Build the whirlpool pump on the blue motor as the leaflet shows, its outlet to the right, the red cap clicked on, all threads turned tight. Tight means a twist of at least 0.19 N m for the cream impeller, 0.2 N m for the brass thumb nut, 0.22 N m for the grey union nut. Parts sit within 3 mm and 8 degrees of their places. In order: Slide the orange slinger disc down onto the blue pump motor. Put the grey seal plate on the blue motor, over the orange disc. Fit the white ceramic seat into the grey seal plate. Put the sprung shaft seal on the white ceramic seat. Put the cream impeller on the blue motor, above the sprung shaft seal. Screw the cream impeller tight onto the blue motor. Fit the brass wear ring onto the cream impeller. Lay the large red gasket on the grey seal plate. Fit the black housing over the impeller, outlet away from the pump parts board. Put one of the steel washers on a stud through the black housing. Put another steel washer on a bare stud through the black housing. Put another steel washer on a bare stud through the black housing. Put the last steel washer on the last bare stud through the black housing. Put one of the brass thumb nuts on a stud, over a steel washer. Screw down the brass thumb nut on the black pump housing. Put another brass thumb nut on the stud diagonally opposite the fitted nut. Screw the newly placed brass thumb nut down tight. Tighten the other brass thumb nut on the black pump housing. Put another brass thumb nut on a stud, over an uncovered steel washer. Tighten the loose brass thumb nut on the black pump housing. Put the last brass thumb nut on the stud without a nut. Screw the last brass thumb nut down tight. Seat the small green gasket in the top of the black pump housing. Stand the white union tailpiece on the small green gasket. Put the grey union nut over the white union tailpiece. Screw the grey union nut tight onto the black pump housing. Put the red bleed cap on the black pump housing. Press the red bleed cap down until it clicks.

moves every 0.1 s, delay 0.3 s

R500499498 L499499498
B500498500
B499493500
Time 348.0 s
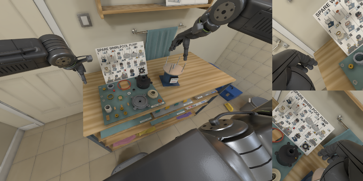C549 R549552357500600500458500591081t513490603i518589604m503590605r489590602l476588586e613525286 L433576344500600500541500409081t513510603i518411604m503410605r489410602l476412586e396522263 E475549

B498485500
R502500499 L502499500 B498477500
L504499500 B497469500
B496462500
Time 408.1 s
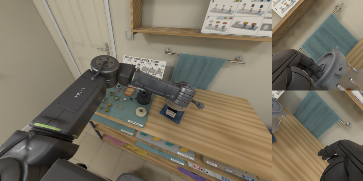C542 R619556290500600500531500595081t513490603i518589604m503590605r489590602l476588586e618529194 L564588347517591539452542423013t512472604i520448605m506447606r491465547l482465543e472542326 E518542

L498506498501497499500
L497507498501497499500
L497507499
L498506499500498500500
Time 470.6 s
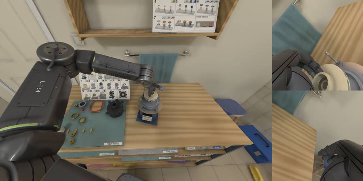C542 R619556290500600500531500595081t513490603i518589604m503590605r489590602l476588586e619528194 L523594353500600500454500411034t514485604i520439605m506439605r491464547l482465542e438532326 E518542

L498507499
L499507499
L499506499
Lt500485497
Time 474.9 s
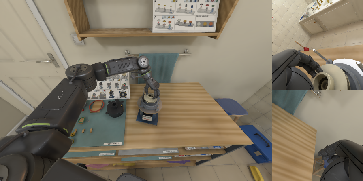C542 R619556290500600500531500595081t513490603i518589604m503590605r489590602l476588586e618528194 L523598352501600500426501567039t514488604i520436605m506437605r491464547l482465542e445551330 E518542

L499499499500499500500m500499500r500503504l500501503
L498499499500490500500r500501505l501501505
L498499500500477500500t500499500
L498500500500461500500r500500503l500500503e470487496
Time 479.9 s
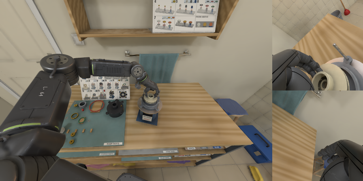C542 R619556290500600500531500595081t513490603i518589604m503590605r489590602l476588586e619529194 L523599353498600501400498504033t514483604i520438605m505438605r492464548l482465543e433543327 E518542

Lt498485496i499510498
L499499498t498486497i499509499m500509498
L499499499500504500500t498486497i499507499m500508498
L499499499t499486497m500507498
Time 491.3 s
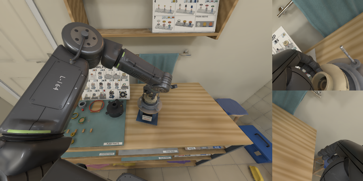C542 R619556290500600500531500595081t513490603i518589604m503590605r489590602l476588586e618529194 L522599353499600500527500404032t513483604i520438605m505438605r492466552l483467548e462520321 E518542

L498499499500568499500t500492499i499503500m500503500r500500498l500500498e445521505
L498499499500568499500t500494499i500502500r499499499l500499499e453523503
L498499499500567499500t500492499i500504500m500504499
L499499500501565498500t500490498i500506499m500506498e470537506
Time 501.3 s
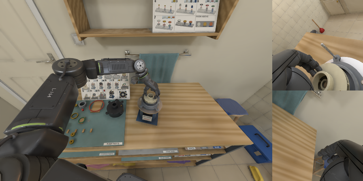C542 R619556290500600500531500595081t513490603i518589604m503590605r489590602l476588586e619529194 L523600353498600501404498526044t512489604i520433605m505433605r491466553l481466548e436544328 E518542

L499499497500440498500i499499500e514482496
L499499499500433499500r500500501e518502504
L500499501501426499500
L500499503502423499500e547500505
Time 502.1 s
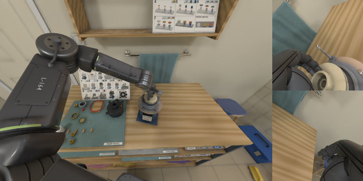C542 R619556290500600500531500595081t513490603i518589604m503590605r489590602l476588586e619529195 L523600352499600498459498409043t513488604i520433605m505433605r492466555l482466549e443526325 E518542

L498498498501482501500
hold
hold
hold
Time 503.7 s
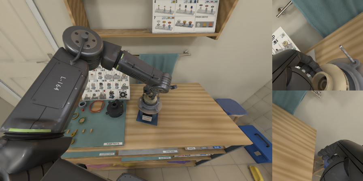C542 R619556290500600500531500595081t513490603i518589604m503590605r489590602l476588586e619529194 L522600353500600500527500404032t513482604i519438605m505438605r492466553l482467548e462522322 E518542

L498500499500574500500t500487497i499505499m500506499r500500498
L498500499500573499500t500491498i499504499m500504499r500500498l500499498
L498500499500569499500t500493499i500503500m500503500r500499498
L498500499500565498500m500504499
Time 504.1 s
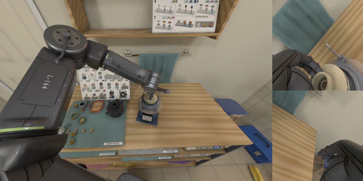C542 R619556290500600500531500595081t513490603i518589604m503590605r489590602l476588586e619529195 L523600353499600500471499404033t513484604i520438605m505438605r492466550l482467545e450521323 E518542

L499499500500562498500t500488498i499507499m500507498l500499499
L499499500500560498500t501481496i499511498m500511497r500499499
L499499500500563498500t501479495i499512498m500512497e496554513
L499499500499569498500
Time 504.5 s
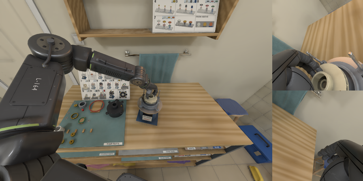C542 R619556290500600500531500595081t513490603i518589604m503590605r489590602l476588586e619529194 L522600352498600499414498448034t513483604i520437605m505436605r492466548l482466544e436526323 E518542

L499500500498574498500t500480495i499510498m500510498r499499499e530547513
Re499496500 L499500499498576497500t499483496i499509498m500509498
L499499498498562497500t499485496i499508498m500508498
L499499498498540497500t498488498i499507499m500507499
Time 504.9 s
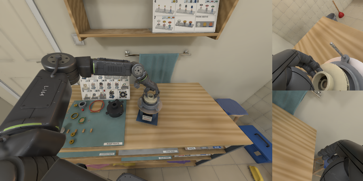C542 R619556290500600500531500595081t513490603i518589604m503590605r489590602l476588586e619529194 L522600353497600501401497512033t514483604i520437605m505438605r492465548l482465543e434540327 E518542

hold
L499499498
Lt499488498
Lt499490498i499505499m501506498
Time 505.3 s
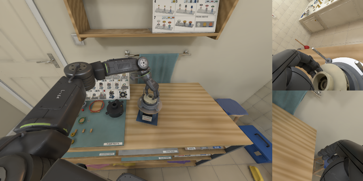C542 R619556290500600500531500595081t513490603i518589604m503590605r489590602l476588586e618529194 L522600353500600500426500567034t514483605i521437605m505437605r491464547l482465543e445549330 E518542

Lt500491498i499504499m501504498
Lt500496500i500502500m500502500
Lt500499500i500499500m499500500
Lt500501500m499499500
Lt500501500i500498500m500498500
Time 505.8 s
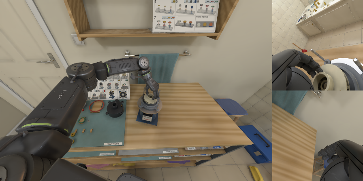C542 R619556290500600500531500595081t513490603i518589604m503590605r489590602l476588586e619529194 L522600352500600500428500570034t513484605i520438605m505437605r491464547l482465543e446550330 E518542

Lt500502500i500497500m500497500
Lt500503500i500496500m500496500
Lt500504500
Lt500503500r500500501l500500501
Lt500501500r501503503l500501503
Lm501500500r500502505
L499500500500490500500t500499500r500501503l501501504
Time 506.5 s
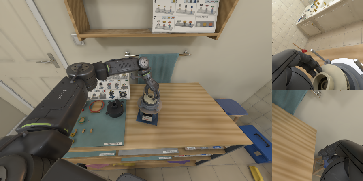C542 R619556290500600500531500595081t513490603i518589604m503590605r489590602l476588586e619529194 L523600352500600500428501570044t513489605i520433605m505433605r491464547l482465543e447550330 E518542

L499500500500477500500r500500502l500500503
L498500500500458500500r500500502e466487495
L498499499501442500500
L498499499501433500500r500500502l500500501
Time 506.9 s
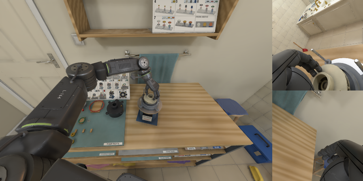C542 R619556290500600500531500595081t513490603i518589604m503590605r489590602l476588586e618529194 L523600352500600500425500567044t513489605i520433605m505432605r491466551l482467547e446550330 E518542

L499499498500429499500r500500502e476449486
L499499498500432497500e499432483
L499499498500438497500r500500502l501500501e514433483
L498499497500443498500i499500500e517454488
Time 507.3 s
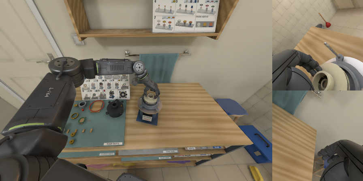C542 R619556290500600500531500595081t513490603i518589604m503590605r489590602l476588586e619529194 L523600353498600501401498514044t513489605i520433605m506432605r492466553l481466549e436544328 E518542

L498499498500441499500e515481496
L499499499500435498500m499501500l500501500
L499499501502428498500l500501500
L500499502502424499500e549496503
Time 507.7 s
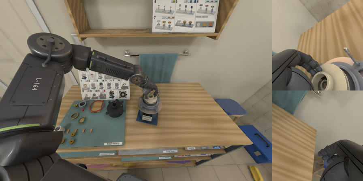C542 R619556290500600500531500595081t513490603i518589604m503590605r489590602l476588586e618529194 L522600352498600500413498450044t513489605i520433605m506432605r492467556l482466550e436526324 E518542

L500499501502422500500e562490498
L500499500502422500500e573486491
L500498498502436501500e563488489
L499498498502458501500
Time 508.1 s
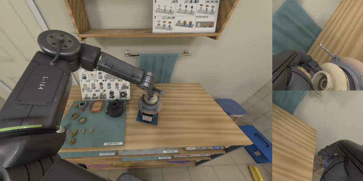C542 R619556290500600500531500595081t513490603i518589604m503590605r489590602l476588586e619529194 L522600353500600499469499405043t513489605i520433605m505433605r492467556l482467550e444524324 E518542

hold
Lm501499500
hold
hold
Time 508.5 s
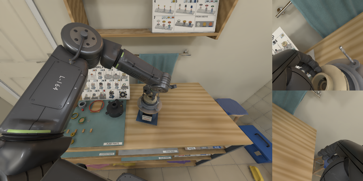C542 R619556290500600500531500595081t513490603i518589604m503590605r489590602l476588586e618528194 L522600353500600500532500405043t513489605i519433605m505433605r492467556l482467550e462520322 E518542

hold
hold
Lt500497500i500503500m500503500
Lt500495500i500505500m500505500
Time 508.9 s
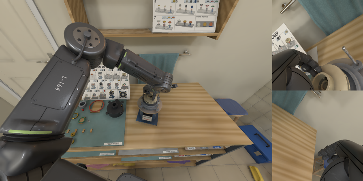C542 R619556290500600500531500595081t513490603i518589604m503590605r489590602l476588586e619528194 L522600353500600500535501407044t513489605i519433605m506433605r492467556l482467550e464520321 E518542

hold
Lt500499499i500501500m500501500
Lt501487497i500505499m500505498r500500499
Lt502473492i499512497m499512496r500500497l500500498
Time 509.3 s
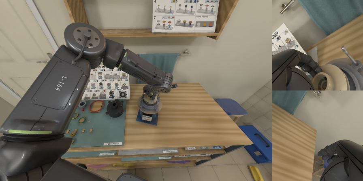C542 R619556290500600500531500595081t513490603i518589604m503590605r489590602l476588586e618529194 L522600353500600500535500406038t513486605i519436605m506436605r492467556l482467550e464520321 E518542

Lt504462485i498519495m499518493l501500498
Lt503464486m499517494
L498499499500502500500m500518494r500500498l501499498
L498499499500512500500t502469489i499516496m500516495r500500498
L498499500500526500500t501475493i499512498m500512497r500500498l500500498
L498499500500542500500t500481496i500509499m500509498r500500498l500500498e467497503
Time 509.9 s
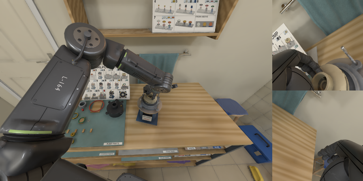C542 R619556290500600500531500595081t513490603i518589604m503590605r489590602l476588586e618529194 L522600353500600500535500406032t513483604i519438605m505438604r492467553l482467548e464520321 E518542

L498500499500555500500t500486497i500506499m500506498r500500498e451507507
L498500499500563500500t499490498i500505499m500505499r500500498l500500498
L498500499500566499500t499492498i499503499m500503499r500499498l500499498e439522508
L498500499500567499500t499494499i499503499l500499499e444524505
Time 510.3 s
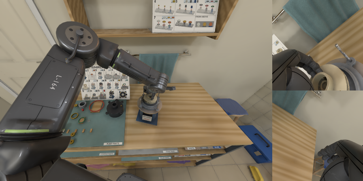C542 R619556290500600500531500595081t513490603i518589604m503590605r489590602l476588586e618529194 L522600353499600500509500400033t513484605i520439605m505438605r492467551l482467545e459520322 E518542

L498500499500568499500t499490498i499505499m500505499
L498499500500566499500t500484497i500508499m500508498r500499500
L499499500500565498500t501475493i499514497m500513496e472532505
L499499500500564498500t501472491i499516496m499515495r500499499
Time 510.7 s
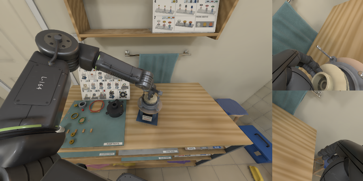C542 R619556290500600500531500595081t513490603i518589604m503590605r489590602l476588586e619529194 L523600352499600500443499418035t513484604i519437605m505437605r492466548l482466544e443524324 E518542

L499499501500565498500t501473492i498515497l500499499
L498499500499567498500t501475493i499513497m499513496
L499499500499568498500t501478494i499512498m500512497r499499499
L499499500498569497500t499482495i499510498m501509498e537537511
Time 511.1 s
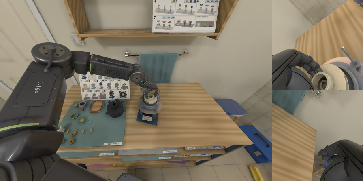C542 R619556290500600500531500595081t513490603i518589604m503590605r489590602l476588586e619529194 L522600352498600500404498472033t513483604i520438605m505438605r492465548l482466544e433532325 E518542

L499499499498567497500t499486497i499507499m501507499
L499499499498551498500t498490498i499506499m500506499e542510505
L499499499499531498500t497493499i499505499m500505499
Lt497494499i499504499m500504499
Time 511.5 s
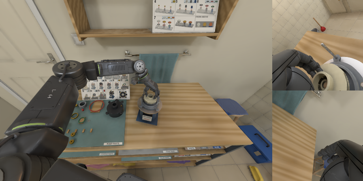C542 R619556290500600500531500595081t513490603i518589604m503590605r489590602l476588586e619529194 L522600353498600501409498541033t514483604i520438605m505437605r491464547l482465543e437547329 E518542

Lt498492499i499505499m500505499
L499499499500502500500t498488498i499507499m500507498
Lt499483496i499509498m500509497
Lt499483496
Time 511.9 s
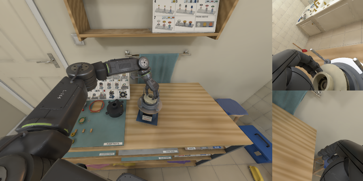C542 R619556290500600500531500595081t513490603i518589604m503590605r489590602l476588586e619529194 L522600353501600500429501570035t513484605i520438605m506437605r491464547l482465543e446550330 E518542

Lt499486497i499507499m500507498
Lt500495500i500503500m500503500
Lt500501500i500499500m500499500
Lt500501500i500498500m500498500
Lt500502500i500498500m500498500
Lt499502500i500497500m500497500
Lt499503500i500497500m500497500
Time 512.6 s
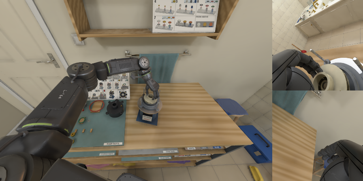C542 R619556290500600500531500595081t513490603i518589604m503590605r489590602l476588586e619529194 L523600352501600500429500571036t514486605i520437605m506437605r491464547l482465543e447550330 E518542

hold
Lr500500503l501502502
Lr500501503l500501502
L498500499500499500500r500502506l500501504
L498500499500488500500l500501503
L498500499500473500500m499500500r500500503l501502503
